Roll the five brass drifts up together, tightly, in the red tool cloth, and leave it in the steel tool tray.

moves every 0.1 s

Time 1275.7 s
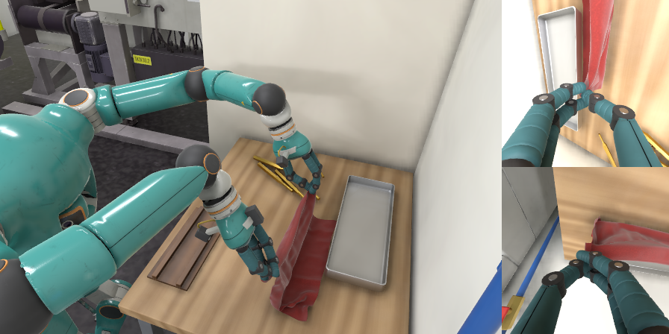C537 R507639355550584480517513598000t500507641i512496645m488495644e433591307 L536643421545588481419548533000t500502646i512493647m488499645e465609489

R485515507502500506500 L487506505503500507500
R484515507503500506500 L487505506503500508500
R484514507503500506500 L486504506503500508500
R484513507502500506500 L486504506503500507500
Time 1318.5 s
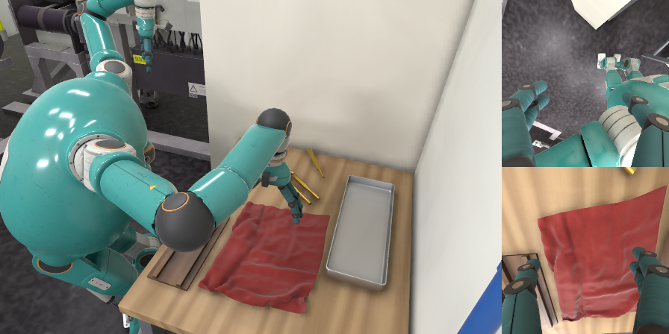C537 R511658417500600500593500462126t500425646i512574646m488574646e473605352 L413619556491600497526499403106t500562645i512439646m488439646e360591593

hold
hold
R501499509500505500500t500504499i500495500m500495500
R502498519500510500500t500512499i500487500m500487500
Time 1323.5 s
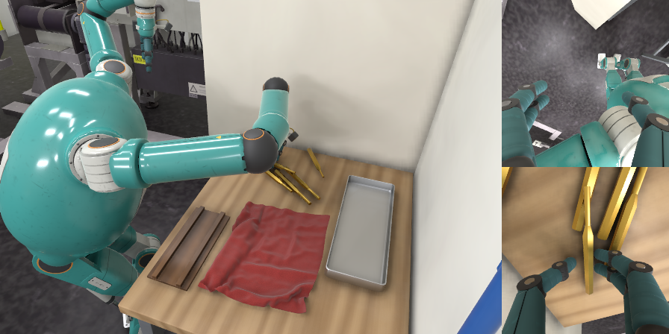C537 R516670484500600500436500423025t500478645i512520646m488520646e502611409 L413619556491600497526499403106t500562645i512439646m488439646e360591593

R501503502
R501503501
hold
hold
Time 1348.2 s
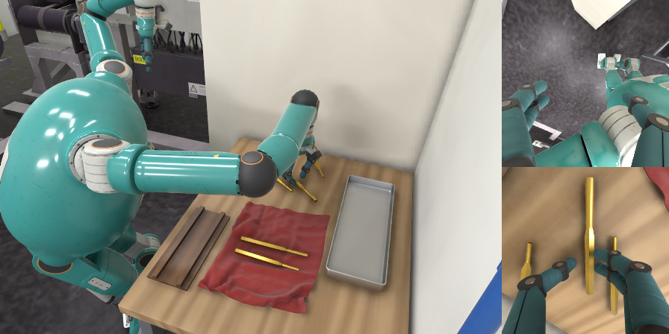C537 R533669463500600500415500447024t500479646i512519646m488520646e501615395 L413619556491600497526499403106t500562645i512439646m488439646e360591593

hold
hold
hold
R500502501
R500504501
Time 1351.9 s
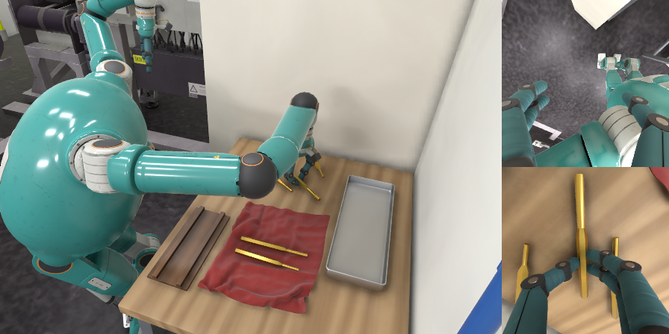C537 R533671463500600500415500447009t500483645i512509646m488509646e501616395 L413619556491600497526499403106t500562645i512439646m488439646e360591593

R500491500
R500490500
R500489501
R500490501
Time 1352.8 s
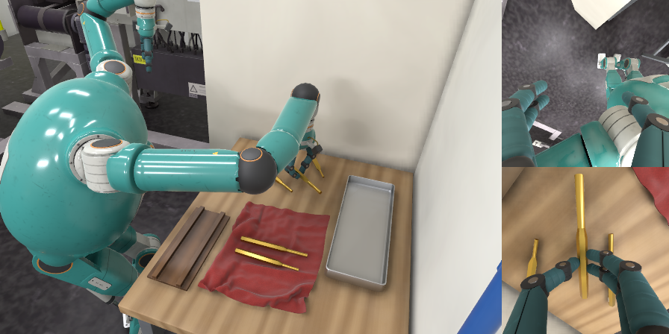C537 R533665463500600500415500447009t500483645i512509646m488509646e501613396 L413619556491600497526499403106t500562645i512439646m488439646e360591593

R497499491500495500500
R493498481500489500500
R491498475501484500500
R490498473500482500500
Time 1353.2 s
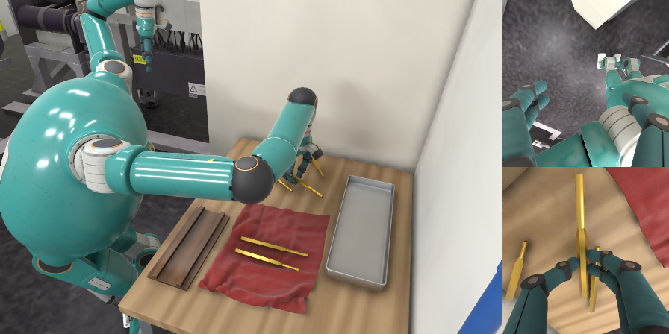C537 R531664456500600500424500435009t500483645i512509646m488509646e499613388 L413619556491600497526499403106t500562645i512439646m488439646e360591593

R490498472500482500500
R489498470500482501500
R488498467500483501500
R487498463500484500500
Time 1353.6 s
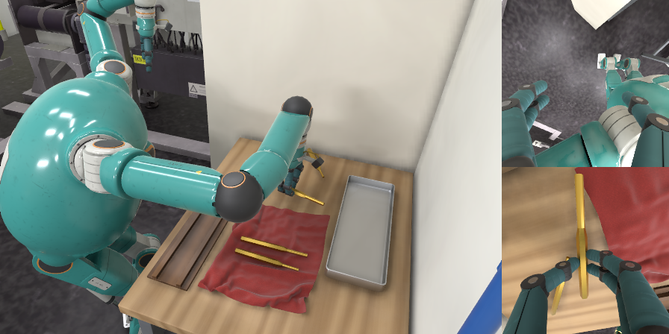C537 R525664441500600500447500415009t500483645i512509646m488509646e493613375 L413619556491600497526499403106t500562645i512439646m488439646e360591593

R486499460500486500500
R485499460500489501500
R485500460500492501500
R485500459499493500500
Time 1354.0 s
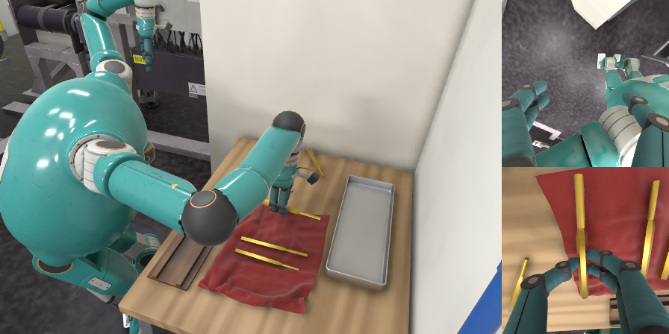C537 R519664422500600500461500408009t500483645i512509646m488509646e482610359 L413619556491600497526499403106t500562645i512439646m488439646e360591593

R485501460499494500500
R486502463500496500500
R491508475500497500500
R496514487
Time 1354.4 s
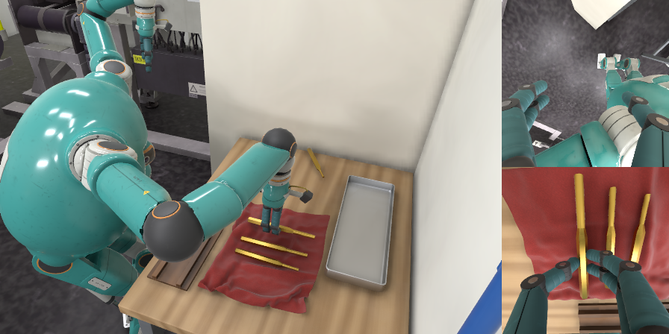C537 R514666409501600500467500406009t500483645i512509646m488509646e469607349 L413619556491600497526499403106t500562645i512439646m488439646e360591593

R498514493
R497510493500500501500
R497504493
R497501492
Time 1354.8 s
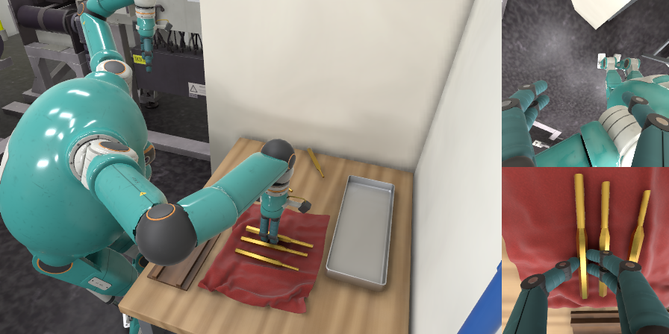C537 R513670406500600500467500406008t500483645i512509646m488509646e467607347 L413619556491600497526499403106t500562645i512439646m488439646e360591593

R497501492
R497502494
R498502496
hold
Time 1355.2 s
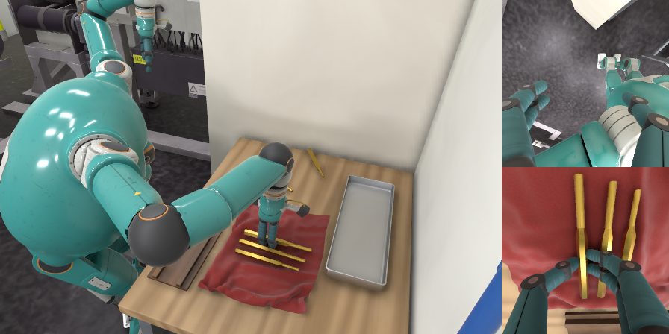C537 R512671404500600500467500406008t500483645i512509646m488509646e464606346 L413619556491600497526499403106t500562645i512439646m488439646e360591593

hold
hold
hold
Rt500521490i500484492m500485492
Rt500511496i500495497m500495497
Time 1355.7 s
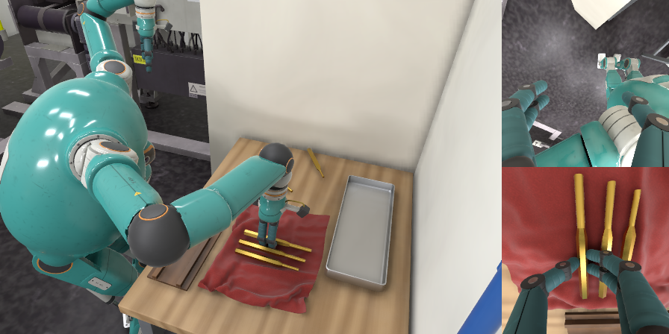C537 R512671404500600500467500406009t500483645i512509646m488509646e464606346 L413619556491600497526499403106t500562645i512439646m488439646e360591593

Rt500499500i500507500m500507500
Rt500495500i500511500m500511500
R500500500t500494501i500511500m500512501
Ri500509500m500511501
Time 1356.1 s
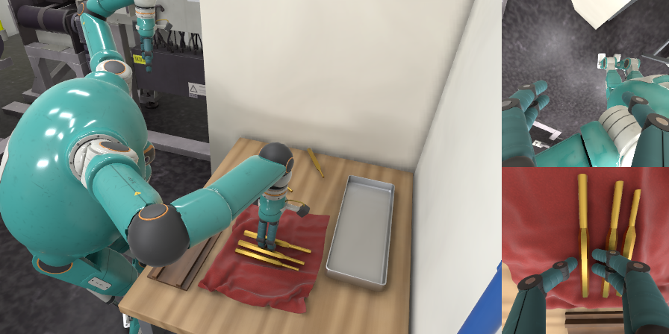C537 R512671404500600500467500406023t500479645i512519646m488518646e464606346 L413619556491600497526499403106t500562645i512439646m488439646e360591593

Rt500498500i500505500m500509501
Ri500501501
hold
Rt500501500i500500501
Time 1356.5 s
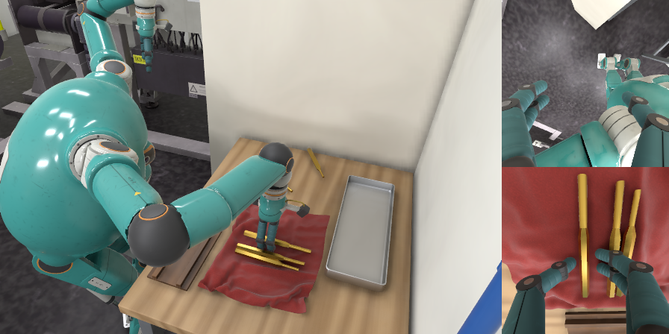C537 R512671404500600500467500406028t500478645i512522647m488524647e464606346 L413619556491600497526499403106t500562645i512439646m488439646e360591593

R500495500t500504499i500497499m500497499
R500486500t500508498i500495498m500493499
R501479507500501499500t500509497i500494497m500491498
R501478518500504500500t500497501i500501500m500498500
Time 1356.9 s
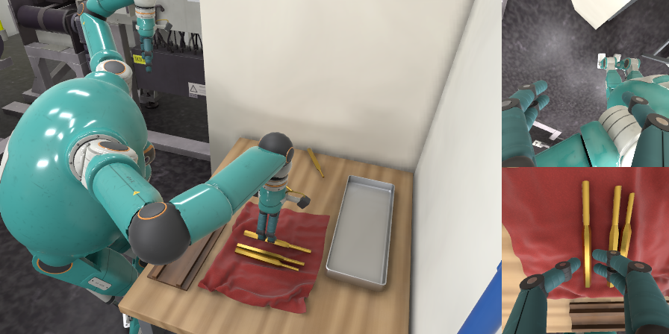C537 R512664406500600500466500406015t500486643i512517645m488518645e465605346 L413619556491600497526499403106t500562645i512439646m488439646e360591593

R502484531500509500500m500501501e523502516
R503492543500512500500e532505524
R503498550500513500500m500502501e537507531
R502500552500514500500
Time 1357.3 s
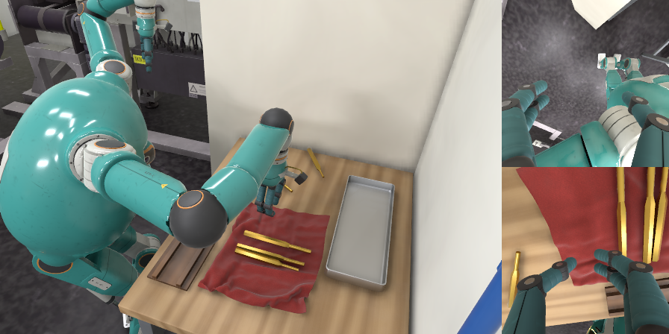C537 R513661425500600500449500414025t500479645i512520646m488520647e478607356 L413619556491600497526500403106t500562645i512439646m488439646e360591593

R502500551500514500500
R503500551500514500500
R503499551500514500500
R503499552500514500500
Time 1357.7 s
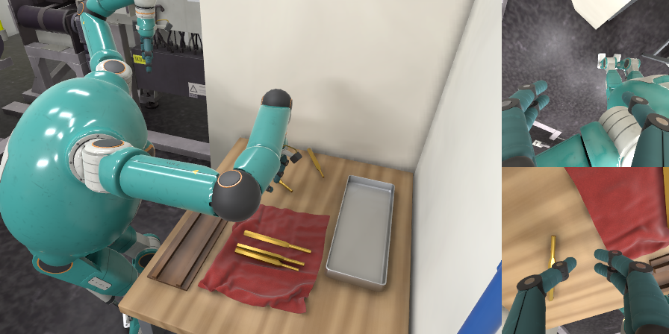C537 R514661445500600500434499425025t500479645i512520646m488520647e492611374 L413619556491600497526500403106t500562645i512439646m488439646e360591593

R503500551500514499500e520500544
R502500549500514499500e516499544
R502502540501511500500e511500536
R502508526501507500500
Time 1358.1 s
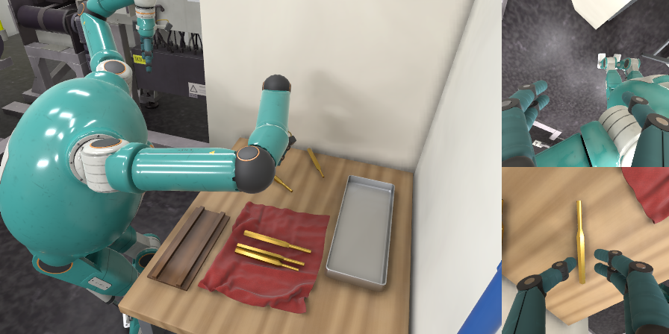C537 R515661467499600500420499441025t500479645i512521646m488520647e500611393 L413619556491600497526499403106t500562645i512439646m488439646e360591593

R501510513
hold
hold
hold
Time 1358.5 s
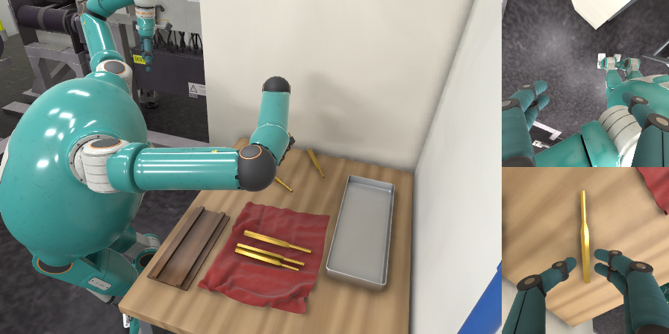C537 R515663469500600500419500442025t500479645i512521646m488520647e501612396 L413619556491600497526499403106t500562645i512439646m488439646e360592593

R500508500
R500516501
R499516500
R499512500
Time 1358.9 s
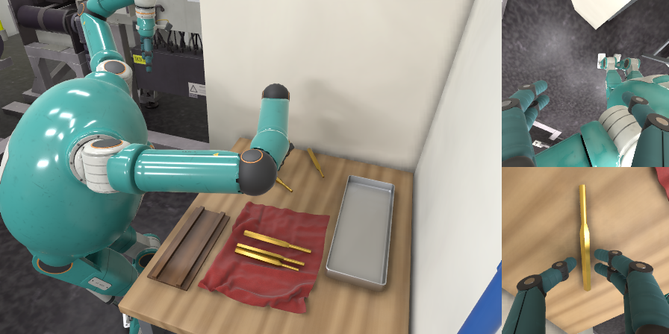C537 R515669470500600500419500442025t500479645i512521646m488520647e501614396 L413619556491600497526499403106t500562645i512439646m488439646e360592593

R500509500
R500507500
R500504500
R500501500500501500500
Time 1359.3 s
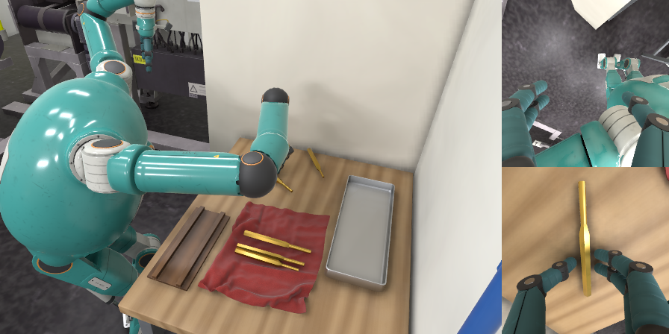C537 R515671470500600500419500442025t500479645i512521646m488520647e501616396 L413619556491600497526499403106t500562645i512439646m488439646e360592593

hold
hold
Rt500505500i500496500m500495500
hold
Ri500496500
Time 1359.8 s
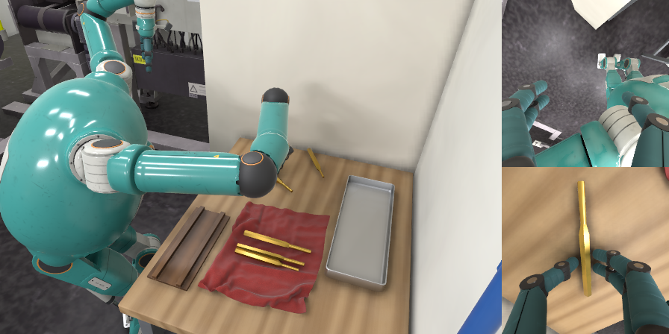C537 R515671470500600500418500442018t500482645i512518646m488517647e501616396 L413619556491600497526499403106t500562645i512439646m488439646e360592593

Rt500505500i500496500m500495500
Rt500505500i500496500m500495500
Ri500496500m500495500
Rt500499500i500496500m500499500
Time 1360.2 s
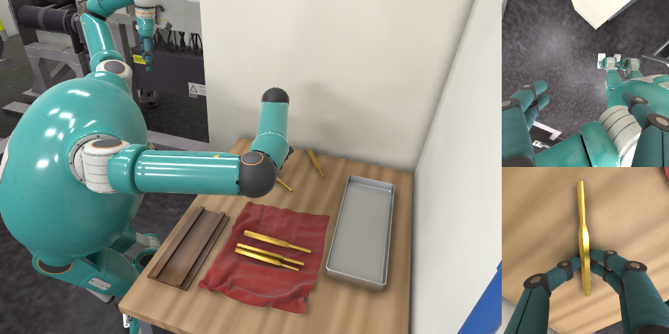C537 R515671470500600500418500442012t500485646i512514647m488514647e501616396 L413619556491600497526499403106t500562645i512439646m488439646e360592593

Rt500504498i500498499m500496498
Rt500514494i500491497m500490496
Rt500522489i500485493m500483493
Rt500524488i500483492m500482492
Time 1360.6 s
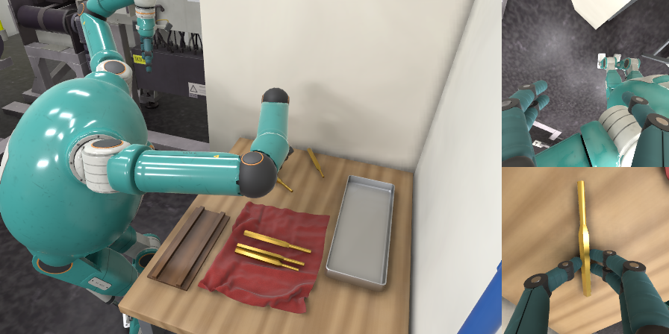C537 R515671470500600500418500442009t500488645i512513646m488513646e501616396 L413619556491600497526499403106t500562645i512439646m488439646e360592593

Rm500481492
R500501500
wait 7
R500499500
R500497500
R500494500
R500491500
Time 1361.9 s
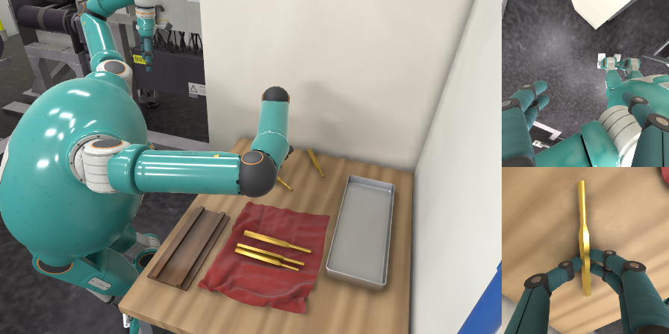C537 R515670470500600500418500442008t500488645i512513646m488513646e501615396 L413619556491600497526499403106t500562645i512439646m488439646e360592593

R500490500
R500490500
R500490500
R500491500
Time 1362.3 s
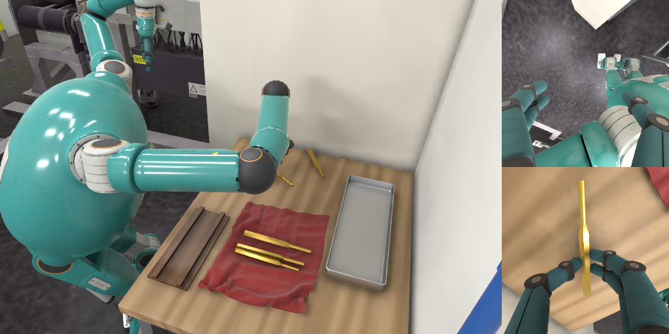C537 R515666469500600500418500442008t500488645i512513646m488513646e501613396 L413619556491600497526499403106t500562645i512439646m488439646e360592593

hold
R500498500
hold
hold
R501499491500494500500
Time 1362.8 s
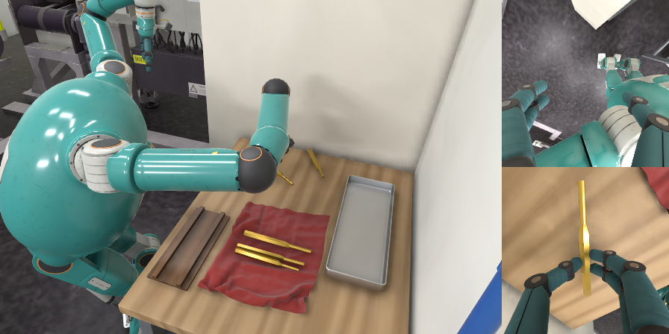C537 R515665469500600500419500441008t500487645i512513646m488513646e501613396 L413619556491600497526499403106t500562645i512439646m488439646e360592593

R501499480500489500500
R501499473500486500500
R501498470500483500500
R501498467500482500500
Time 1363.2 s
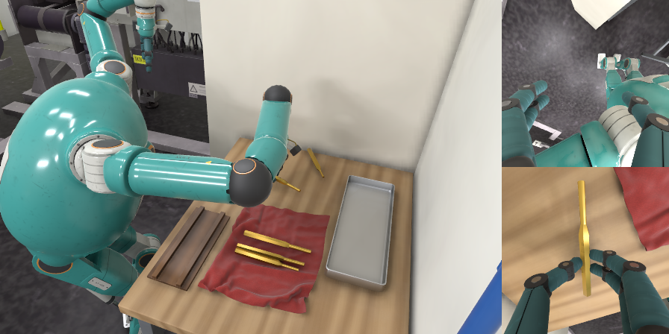C537 R516664457500600500435500424008t500488645i512513646m488513646e498613386 L413619556491600497526499403106t500562645i512439646m488439646e360592593

R501498466500483500500
R501499463499485500500
R500498460499486500500
R499499459500488501500
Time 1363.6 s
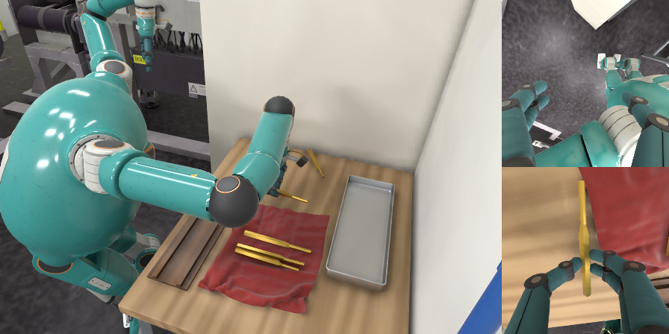C537 R516664440500600500454500411008t500488645i512513646m488513646e491612372 L413619556491600497526499403106t500562645i512439646m488439646e360592593

R499500459500491501500e477494467
R500500459500493500500e475492469
R499500459500495500500e473492470
R498503461500495501500e474493474
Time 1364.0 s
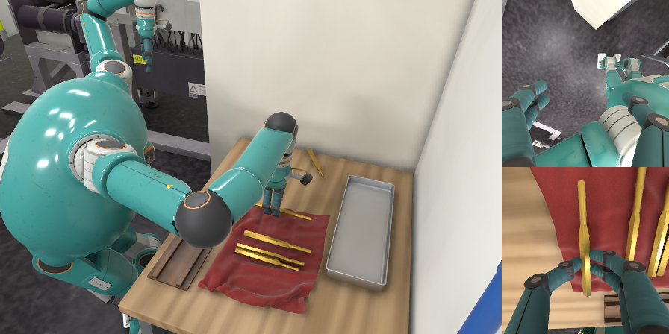C537 R515664422500600500463500407008t500488645i512513646m488513646e480609357 L413619556491600497526499403106t500562645i512439646m488439646e360592593

R499505466500496500500
R500510479499498500500
R500515491
R499512495
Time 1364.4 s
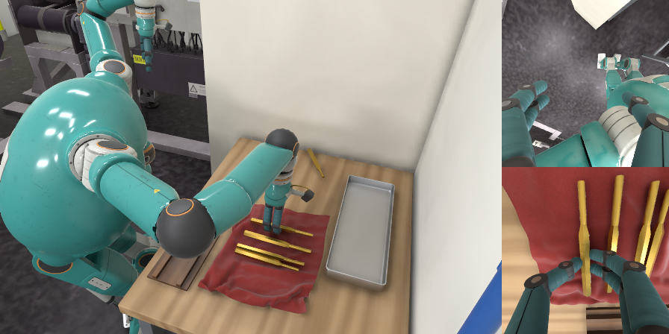C537 R515669414500600500466500406008t500488645i512513646m488513646e473608352 L413619556491600497526499403106t500562645i512439646m488439646e360591593

R498506494
R497502492
R496500492
R496500492
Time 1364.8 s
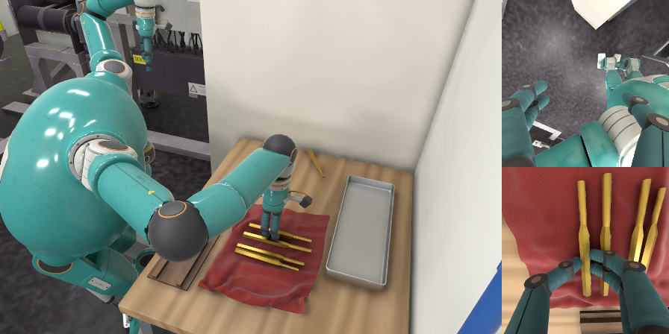C537 R514670410500600500466500406008t500487645i512513646m488513646e471608349 L413619556491600497526499403106t500562645i512439646m488439646e360591593

R497500492
R497501492
R498502494
R499502497
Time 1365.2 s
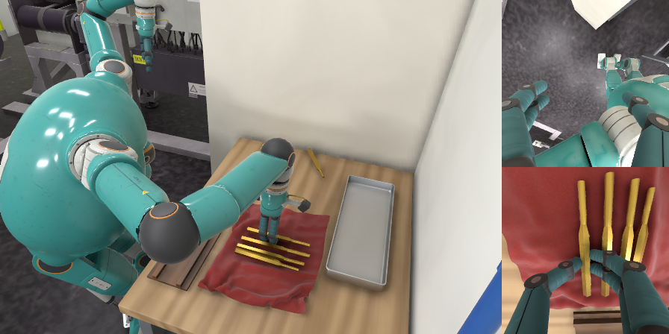C537 R513671407500600500466500406008t500487645i512513646m488513646e468607348 L413619556491600497526499403106t500562645i512439646m488439646e360591593

hold
hold
hold
hold
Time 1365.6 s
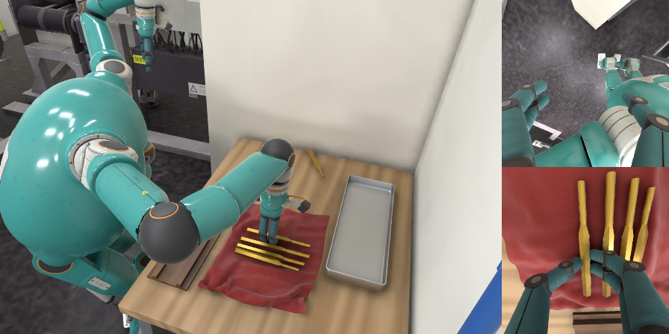C537 R513671407500600499466499406008t500487645i512513646m488513646e468607348 L413619556491600497526499403106t500562645i512439646m488439646e360591593

R500500500t500520490i500485494m500484493
Rt500509495i500494497m500493496
Rt500496500i500504500m500504500
Rt500491501i500507501m500507500
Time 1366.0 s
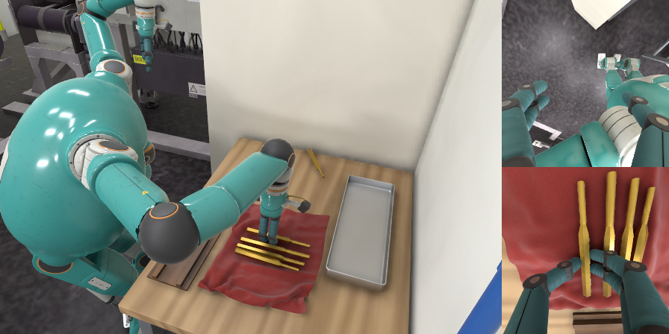C537 R513671407500600499466499406012t500485645i512514646m488514646e468607348 L413619556491600497526499403106t500562645i512439646m488439646e360591593

Rt500491501i500508501m500508501
Rt500492501i500508501m500508501
Rt500497500
Ri500504500m500504500
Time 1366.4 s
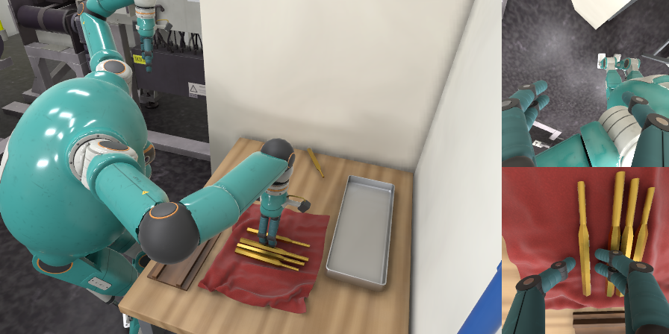C537 R513671407500600499466499406028t500477645i512522647m488522647e468607348 L413619556491600497526499403106t500562645i512439646m488439646e360591593

Rt500501500m500503500
Rt500503499i500498499m500498499
R500495500t500506498i500494499m500494499
R499486500t500509497i500492498m500491498
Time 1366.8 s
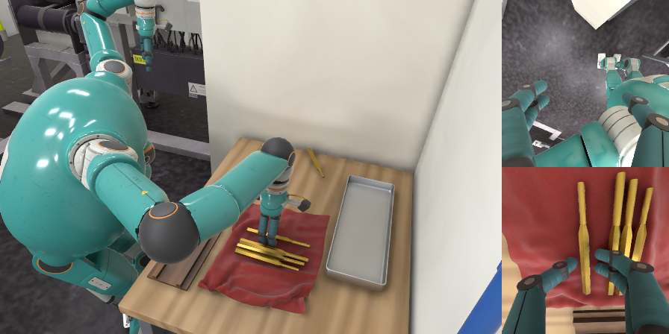C537 R513669407500600500466499406022t500481644i512520646m488520646e468607348 L413619556491600497526499403106t500562645i512439646m488439646e360591593

R501478503501501500500i500493498
R504475509501504500500t500496502i500502501m500502501
R509480518501509500500
R514490528501513501500
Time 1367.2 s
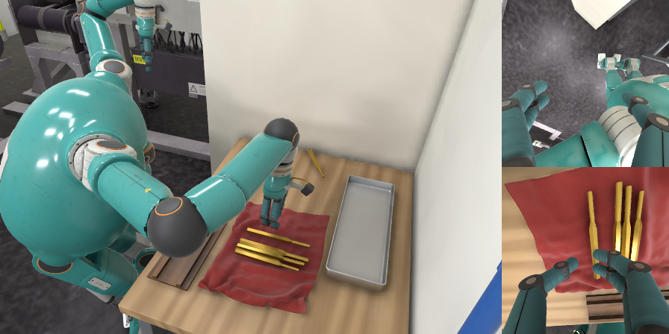C537 R515660413500600501457501410022t500480645i512519646m488519646e471606350 L413619556491600497526499403106t500562645i512439646m488439646e360591593

R517497534501516501500
R518499536501517501500
R518500536501518501500
R518500536501518501500e526504530
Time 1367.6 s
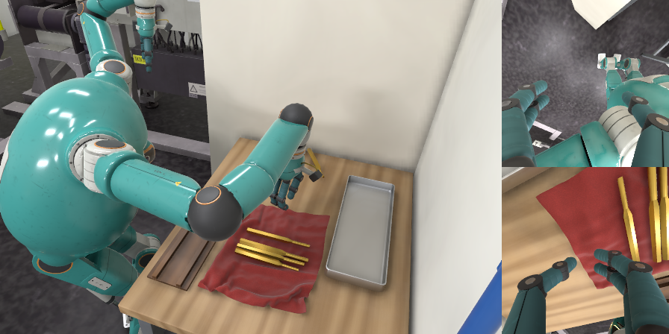C537 R523660429498600503435501424024t500479646i512520647m488520647e484610362 L413619556491600497526500403106t500562645i512439646m488439646e360591593

R517499536501517500500e523501532
R517498536501517500500e520502531
R518499536501517500500e519503533
R518500536501517500500e517501534
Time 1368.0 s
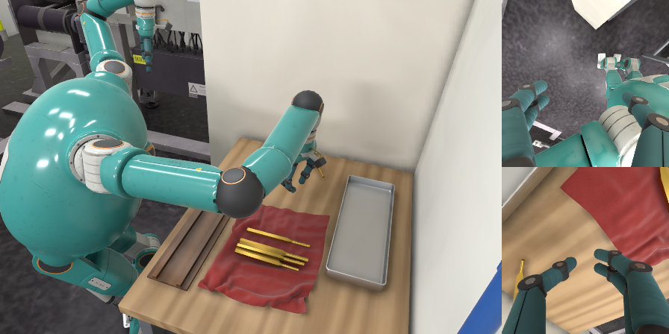C537 R531659445498600505417501444024t500479646i512520647m488520647e494611376 L413619556491600497526500403106t500562645i512439646m488439646e360591593

R517499536502517501500
R517499535502517501500
R518499536501518500500
R518499536501518500500
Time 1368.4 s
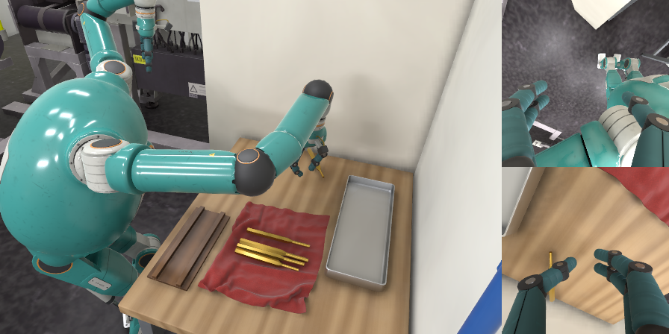C537 R539659461498600507405500468024t500479646i512520647m488520647e500612392 L413619556491600497526500403106t500562645i512439646m488439646e360592593

R517499536501515500500
R517501536501512500500
R517502534501508500500
R515502530501505499500
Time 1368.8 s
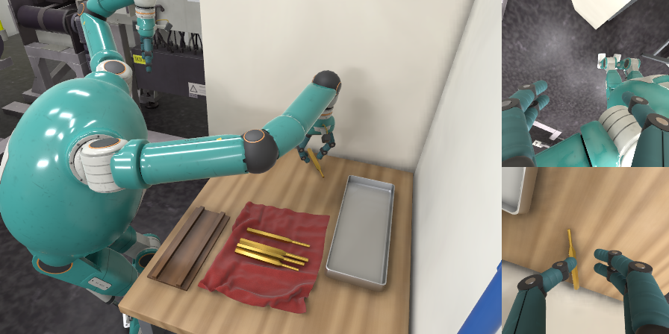C537 R547659476498600509401499484024t500479646i512520647m488520647e502612411 L413619556491600497526500403106t500562645i512439646m488439646e360592593

R513502527
R512503525
R509506520
R505510513
